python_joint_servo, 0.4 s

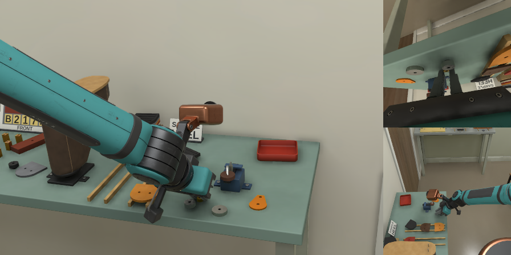R joints 64 -1 132 66 27 -92, 407 -503 17, 61 -31 -73, 46 89 0, 12. Camera -441 -499 534, 92 0 -40, -3 -100 -7
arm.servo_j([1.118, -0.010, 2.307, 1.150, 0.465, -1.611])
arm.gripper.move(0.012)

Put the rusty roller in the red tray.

arm.servo_j([1.116, -0.013, 2.306, 1.139, 0.462, -1.592])
arm.gripper.move(0.045)
